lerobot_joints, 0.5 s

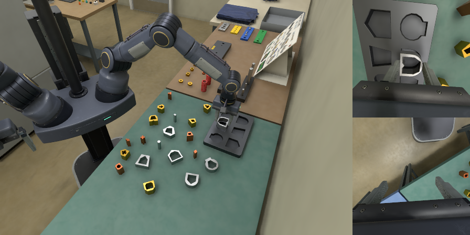R joints -11 1 -11 113 -22 67 9, 352 -272 240, 0 0 -100, 0 100 0, 110. L joints 10 48 -40 73 16 55 75, 492 501 59, 0 0 -100, -87 -49 0, 51. Torso joints 535. Base. Camera 950 -57 807, -58 38 -72, 55 83 -1
{"right_j1.pos": -11.1, "right_j2.pos": 0.9, "right_j3.pos": -11.2, "right_j4.pos": 113.3, "right_j5.pos": -21.6, "right_j6.pos": 67.3, "right_j7.pos": 8.6, "right_grip.pos": 100, "left_j1.pos": 10.4, "left_j2.pos": 48.0, "left_j3.pos": -40.3, "left_j4.pos": 72.7, "left_j5.pos": 15.9, "left_j6.pos": 55.0, "left_j7.pos": 74.7, "left_grip.pos": 46, "t1.pos": 534.8, "forward.pos": 0.0, "left.pos": 0.0, "turn_left.pos": 0.0}

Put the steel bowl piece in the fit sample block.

{"right_j1.pos": -11.1, "right_j2.pos": 1.0, "right_j3.pos": -11.2, "right_j4.pos": 113.2, "right_j5.pos": -21.6, "right_j6.pos": 67.3, "right_j7.pos": 8.6, "right_grip.pos": 100, "left_j1.pos": 10.5, "left_j2.pos": 48.4, "left_j3.pos": -40.2, "left_j4.pos": 72.8, "left_j5.pos": 16.0, "left_j6.pos": 54.4, "left_j7.pos": 74.9, "left_grip.pos": 37, "t1.pos": 534.9, "forward.pos": 0.1, "left.pos": -0.1, "turn_left.pos": 0.0}
